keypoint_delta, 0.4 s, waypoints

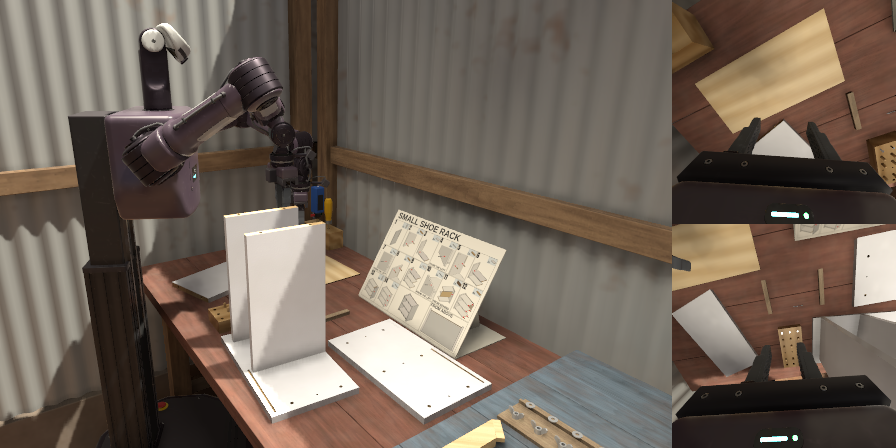R -149 397 1376, 0 100 0, 49 0 -87, 36. L -118 542 1661, 0 100 -1, 8 -1 -100, 66. Base. Camera 711, 0 31 95, 100 -1 0

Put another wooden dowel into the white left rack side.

R500509501 L500510500500499501500499501 B500500500
